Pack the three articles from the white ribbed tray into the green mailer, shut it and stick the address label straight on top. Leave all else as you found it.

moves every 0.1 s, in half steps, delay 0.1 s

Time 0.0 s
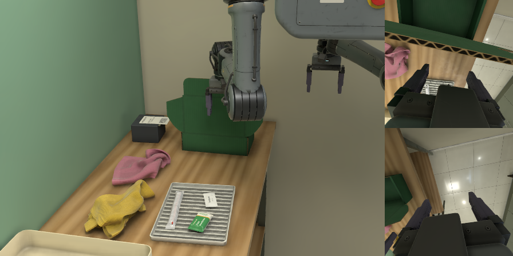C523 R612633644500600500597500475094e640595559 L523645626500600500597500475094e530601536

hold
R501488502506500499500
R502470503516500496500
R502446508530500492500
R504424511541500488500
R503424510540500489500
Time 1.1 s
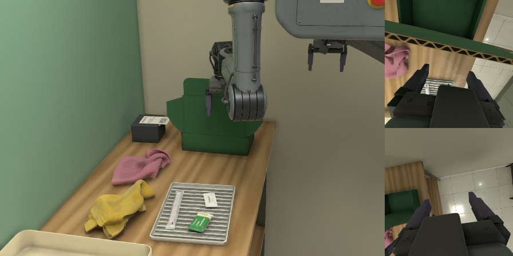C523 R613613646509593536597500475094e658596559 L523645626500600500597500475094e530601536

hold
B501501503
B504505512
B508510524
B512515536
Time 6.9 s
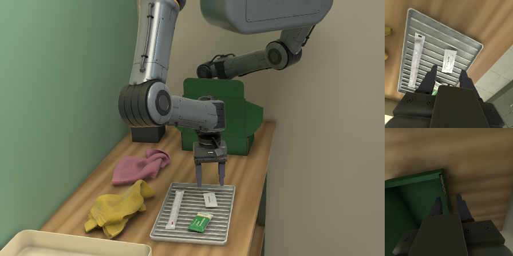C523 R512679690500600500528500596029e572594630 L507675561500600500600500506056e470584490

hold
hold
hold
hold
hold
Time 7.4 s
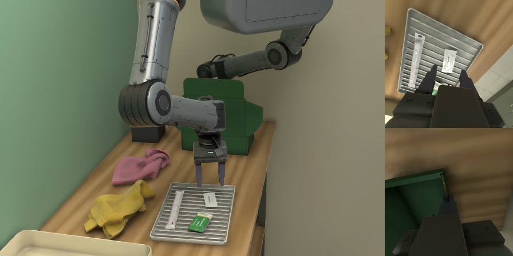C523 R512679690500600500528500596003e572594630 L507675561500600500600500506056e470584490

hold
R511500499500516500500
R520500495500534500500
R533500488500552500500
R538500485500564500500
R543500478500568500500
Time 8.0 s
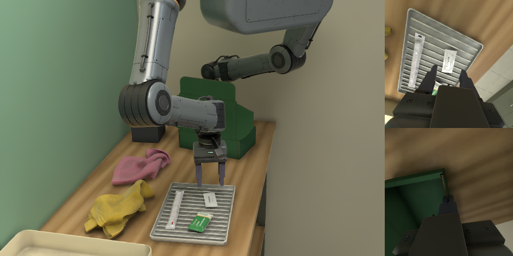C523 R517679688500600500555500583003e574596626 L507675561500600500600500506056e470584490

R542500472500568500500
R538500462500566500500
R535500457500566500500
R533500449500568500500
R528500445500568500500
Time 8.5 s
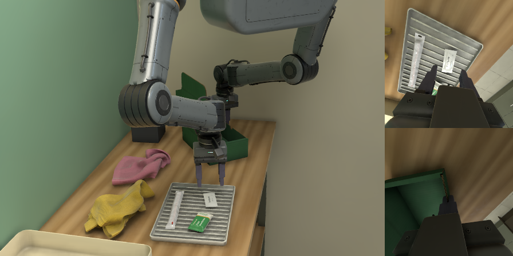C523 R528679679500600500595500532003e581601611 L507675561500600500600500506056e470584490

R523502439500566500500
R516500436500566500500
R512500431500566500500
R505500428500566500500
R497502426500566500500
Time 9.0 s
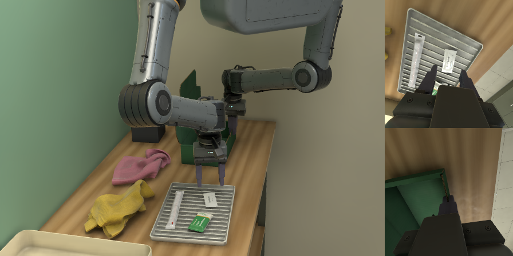C523 R534679661499600500595501468003e587603595 L507675561500600500600500506056e470584490

R490502425500566500500
R482500428499568498500
R478500429499566498500
R477500444500554500500 L500500500
R481500458500538500524
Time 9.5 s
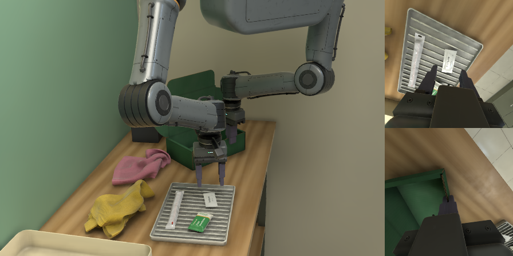C523 R530679641500600500557500418003e586602584 L507675561500600500600500506056e470584490

R488500479500520500500
R497500495
hold
hold
hold
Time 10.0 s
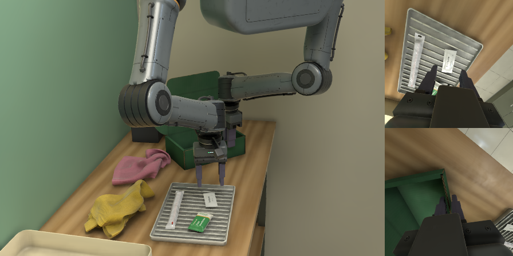C523 R528679637500600500545500411023e583601580 L507675561500600500600500506056e470584490

hold
hold
R500476500 L498518501
R498450501e540514551 L498538501500502500500
R499442503e557516576 L499548503
R503450501e556510583 L498550504502502499500
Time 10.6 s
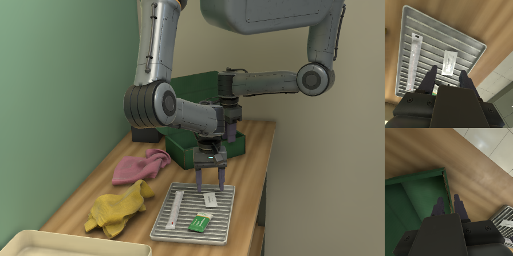C523 R528672637500600500545501411027e588602585 L507681561500600500600500505056e473584490

R502470499e533502555 L498544501
L500534500
L497518499
L498506501
hold
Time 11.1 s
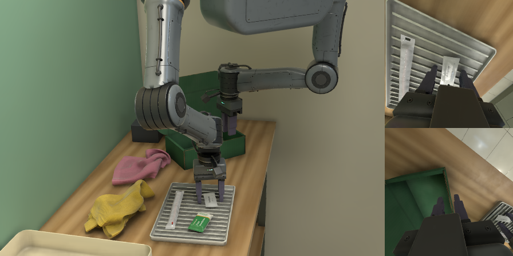C523 R528667637500600500545500411027e595603596 L507689561500600500600500504056e478586491

L500502500500500500460
L500502500500500500460
L500502500500500500460
hold
L500502500500500500460
L500502500500500500460
hold
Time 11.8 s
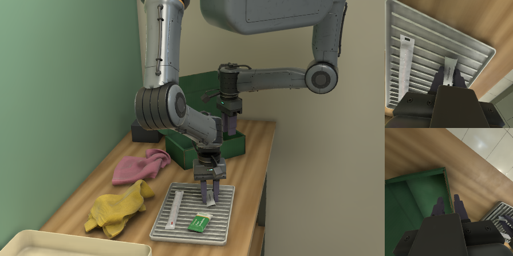C523 R528667637500600500545500411027e595603596 L506689561500600500600500504018e478586491

hold
hold
hold
hold
hold
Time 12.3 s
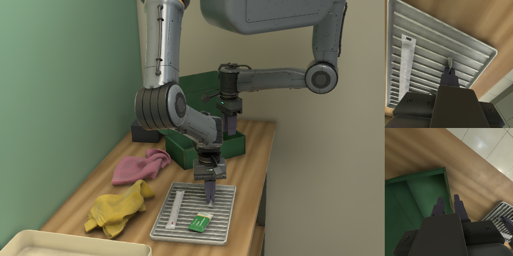C523 R528667637500600500545500411027e595603596 L507689561500600500600500504002e478586491

R511490503502482496508e532498523 L500476500
R523482508506462494500e556496546 L500446504500502500500
R536474514509444492500e568492558 L505424529500510500500
R538468515511432491500e572486562 L507416556501520502500
R541464520512426489500e572478558 L512428585501532502500
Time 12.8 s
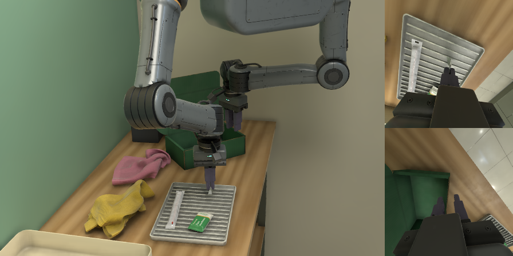C523 R533662639503600506572502430033e605603605 L507677565500600501600500499002e473585491

R541464520510426490500e568476547 L516452601499540503500
R542464517510426490500e566474539 L519468614499544503500
R539464517510426490500 L519478615501546502500
R539464517512426489500 L519486615501548502500
R538466515512426489500 L518490616503548501500
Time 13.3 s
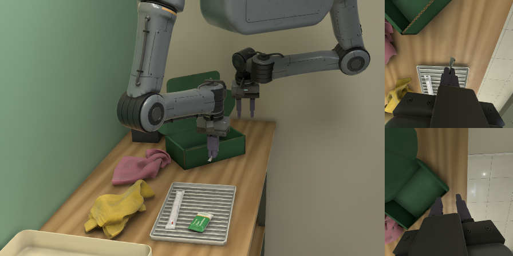C523 R544652644504598521600497495035e624596618 L511666594498600502592503461002e465597517

R538464518511426491500 L517490619503546501500
R537464516511426491500 L519490618502546503500
R536466514512428489500 L518492616502546503500
R535466517512428489500 L518492616503546501500
R530468513509432492500 L516498606503542501500
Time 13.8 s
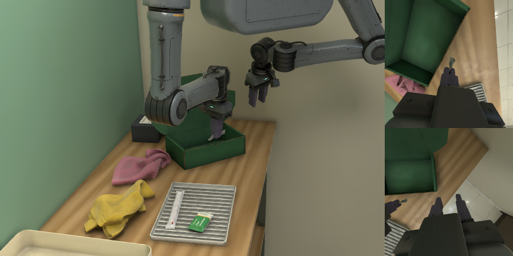C523 R554642649495595532578484560035e641587616 L516664627497600504567505426002e478603540

R526470509509436492500 L514504593502538503500
R524474509509446492500 L508516571501528502500
R523478512509456495500 L506532543503516501500
R519488505507468496500 L501538513
R512498500 L496524500500502500500
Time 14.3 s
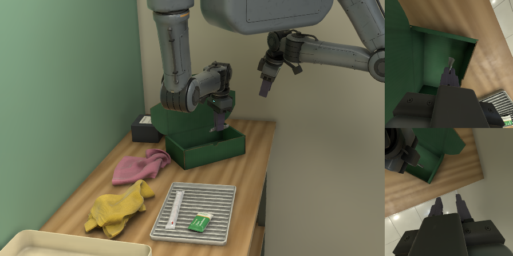C523 R561635651483593533538475589035e635589573 L519668646497600506545507411002e487602559

hold
hold
R499502498500500500500
hold
hold
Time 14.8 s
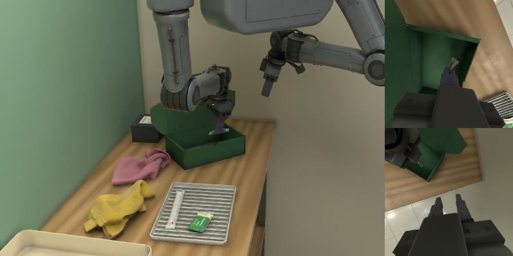C523 R562634652483593534534473590035e630589564 L518670647497600506545507411002e487602560

hold
L500526500
L499554503
L498570505
L497576506
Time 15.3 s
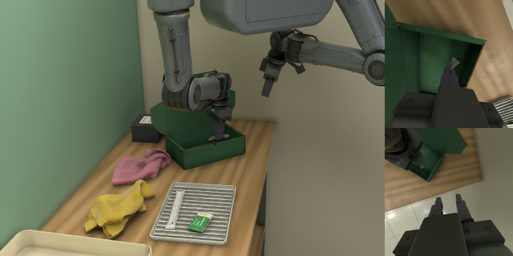C523 R562634652483593534534473590035e630589565 L518678647497600506545506411002e488601561

L498564504
L499544503502500499540
L498522501
L498506501
hold
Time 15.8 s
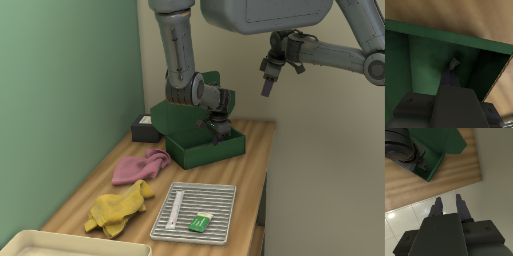C523 R562634652483593534534473590035e630589565 L518691648497600506545507411010e490600566

L500500500
hold
hold
hold
hold
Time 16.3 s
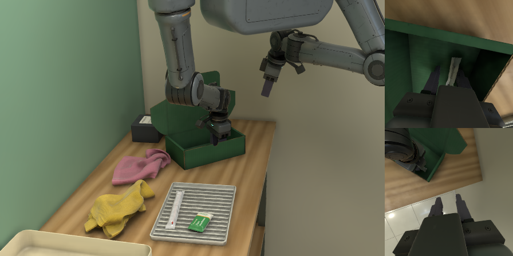C523 R562634652483593534534473590035e630589564 L518691648497600506545507411042e490600566

hold
hold
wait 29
L502472499
L502440496
L500412488
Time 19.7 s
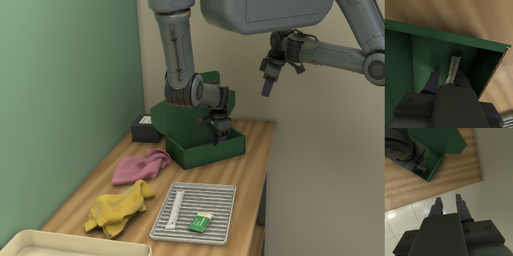C523 R562634652483593534534473590035e630589564 L518686648497600507545507411042e490600565

L498400471498496501526
L490430434498488501500
L483472397497482499500
R499500498 L478498377497478499500
L479506374497478499500
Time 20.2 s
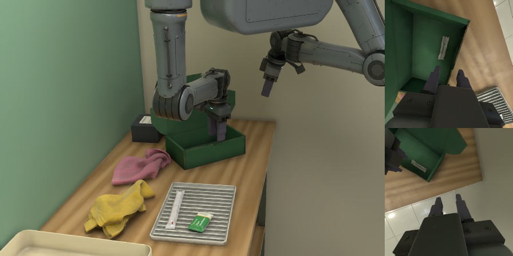C523 R562634652483593534534474590035e629589564 L516669631497600505554506416050e483603548

L478508377499478498500
L478508377499478498500
L477508378497478499500
L478508379497478499500
L479508378497478499500e460460413
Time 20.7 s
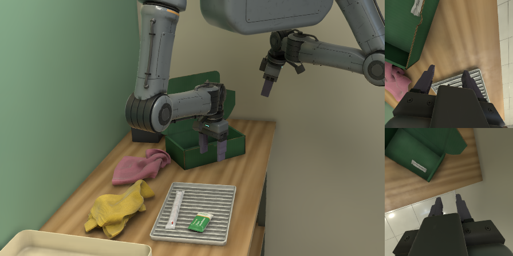C523 R562634652483593534534473590035e629589565 L510671597497600504570504429068e469599520

L478508377496476498500e465454414
L479506378499476498500e464448417
L476506380499478498500e465442421
L478508377497478499500e473436424
L478508379497478499500
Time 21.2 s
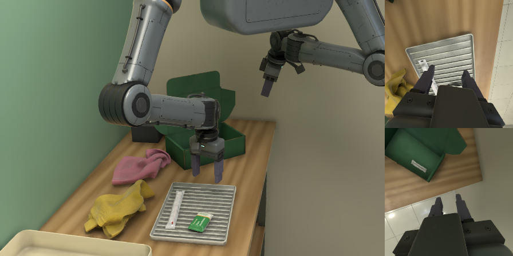C523 R562634652483593534534474590035e630589565 L504673559499600501586502448068e457582493

L479506381499478498500
L478508384499480498500
L482506404499484498500
L489504432500488500500
L494502465498492501500
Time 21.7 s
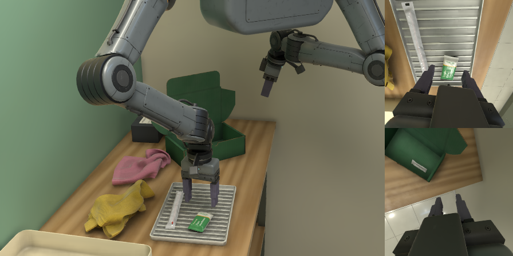C523 R562634652483593534534474590035e629589565 L499675533500600500593500463068e453567480

hold
L499500503500500500500
L501500502
hold
L500504500
L497520499500502500500
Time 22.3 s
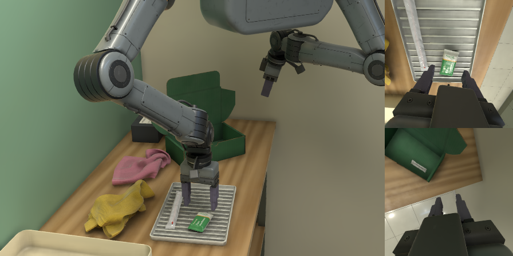C523 R562634652483593534534473590035e630589565 L499675530500600500594500465068e452564479

L496536498500504500500
L496546498500504500500
L496550498500504500500
L499544498
L500534500
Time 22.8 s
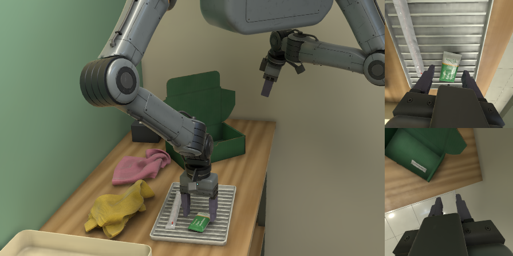C523 R562634652483593534534473590035e630589565 L498685530500600500593500462068e454568481

L500518500
hold
hold
L500500500500500500467
hold
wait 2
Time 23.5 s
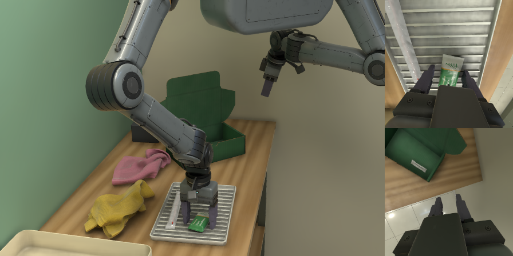C523 R562634652483593534534473590035e630589565 L498689530500600500592500462068e456571482

hold
hold
hold
hold
hold
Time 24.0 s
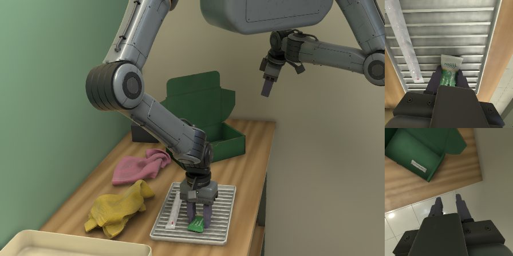C523 R562634652483593534534473590035e630589565 L498689530500600500592500462035e456571482

hold
L500470500
L500440504500502500500
L499426535500508500500
L500426573500514500500
L499442604500518500500
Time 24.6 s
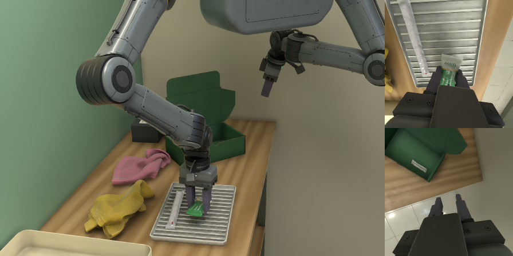C523 R562634652483593534534474590035e630589565 L498676535500600500591500458035e452567481

L497460617500522500500
L498472623500524500500
L499478625500524500500
L499482625500524500500
L498486623500522500500
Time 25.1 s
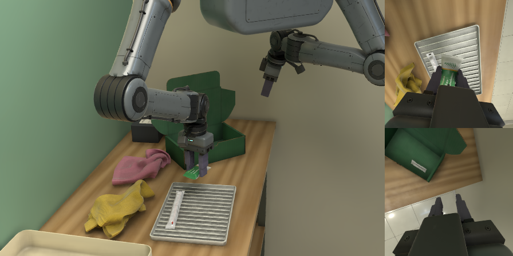C523 R562634652483593534534473590035e630589565 L497667568500600500580500440035e458579490

L498490626500522500500
L498492626500524500500
L498494626500524500500
L498494626500524500500
L498492626500524500500
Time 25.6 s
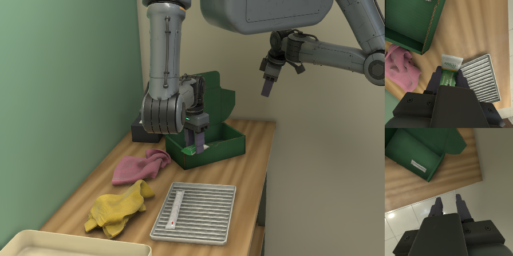C523 R562634652483593534534473590035e630589565 L496664602500600500564500423035e478597511

L499492625502522499500
L499500625502522499500
L499510616501522502500
L498528577501514502500
R499500498 L498542533500506500500
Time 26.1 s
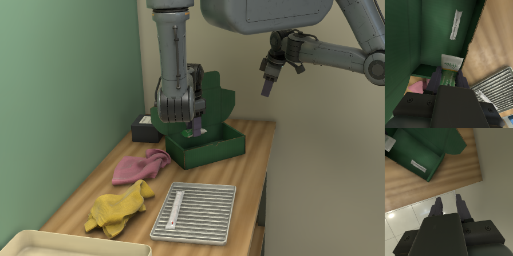C523 R562634652483592534534473590035e630589565 L496666637500600500546500411035e484603547

L499532507
hold
L500500500
hold
hold
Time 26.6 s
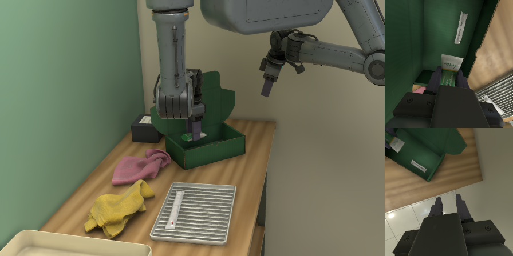C523 R562634652483593534534473590035e630589565 L496670637500600500545500411035e484603549

hold
L500526500500502500500
L500552500
L498570501
L500576500
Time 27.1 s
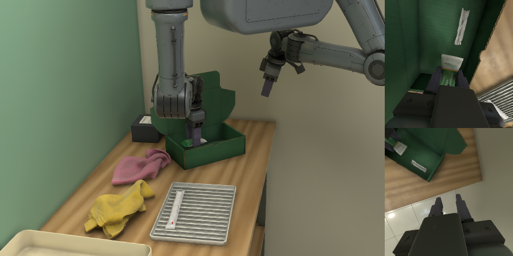C523 R562634652483593534534473590035e630589565 L496678637500600500545500411035e482603550

L500564500
L500544500502500499517
L500522500
hold
hold
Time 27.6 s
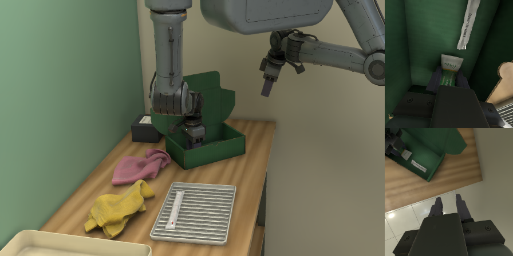C523 R562634652483593534534473590035e630589565 L495691637500600500544500410035e481602555

hold
hold
hold
hold
hold
hold
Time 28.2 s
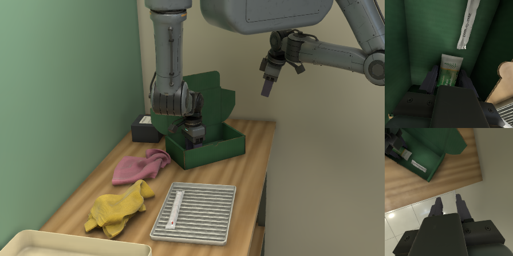C523 R562634652483593534534473590035e630589565 L495691637500600500544500410052e480602554

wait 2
L501472502
L500442500
L500414496500498500500
L496402481498494501491
L489430444498480501500
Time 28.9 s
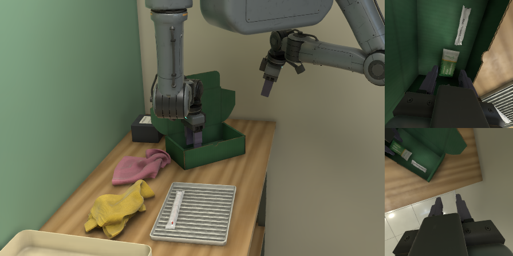C523 R562634652483593534534473590035e630589565 L495673636500600500546500411052e483603547

L482470404500468500500
L479498381500462500500
L478508379498462501500
L478512384498462501500
L478512384500462500500
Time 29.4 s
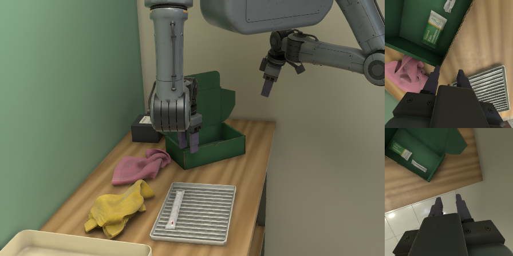C523 R562634652483593534534474590035e630589565 L491670609500600500570500429043e482601524

L479510381500462500500
L479510381500462500500
L478510384500462500500e520442401
L478510384500462500500e538438409
L480510383500460500500e550432419
